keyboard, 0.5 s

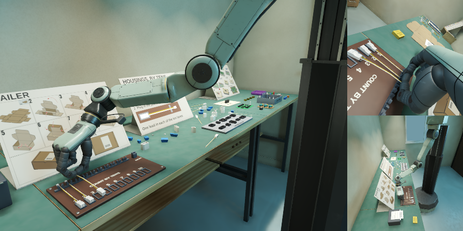R -308 352 613, -8 99 -13, -56 -15 -82, 0, tips 26 50 128, 27 63 130, 8 54 76, -14 51 68. Base. Camera 1157, 0 26 96, 100 2 0

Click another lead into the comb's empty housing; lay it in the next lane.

> d3 f2 s3 q1
